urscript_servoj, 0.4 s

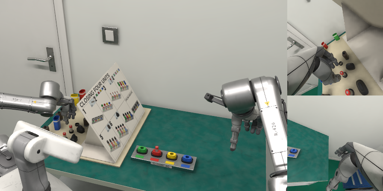R joints 94 70 -49 89 -98 95 -141, 623 -249 318, 0 0 -100, 100 0 0, 104, tips 9 -10 133, 25 112 135, 7 113 135, -11 113 131. L joints 100 113 -110 132 58 -62 80, 506 531 85, 0 0 -100, -86 -52 0, 29, tips 15 -28 134, 26 -73 136, 7 -73 135, -11 -43 71. Torso joints 552. Base. Camera -204 -595 959, 64 59 -50, 68 -73 0
servoj([1.6338, 1.2259, -0.8491, 1.5607, -1.7179, 1.6591, -2.4582]) # right
rq_move(0) # right
set_thumb([0.009, -0.010, 0.133]) # right
set_index([0.025, 0.112, 0.135]) # right
set_middle([0.007, 0.113, 0.135]) # right
set_ring([-0.011, 0.113, 0.131]) # right
servoj([1.7459, 1.9742, -1.9274, 2.3051, 1.0146, -1.0738, 1.4014]) # left
rq_move(184) # left
set_thumb([0.015, -0.028, 0.134]) # left
set_index([0.026, -0.073, 0.136]) # left
set_middle([0.007, -0.073, 0.135]) # left
set_ring([-0.011, -0.043, 0.071]) # left
set_torso([0.552])
set_base([0.000, 0.000, 0.0000])

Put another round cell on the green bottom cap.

servoj([1.6962, 1.9566, -1.9561, 2.3065, 0.9417, -1.0285, 1.4588]) # left
rq_move(185) # left
set_base([0.000, 0.000, -0.0001])
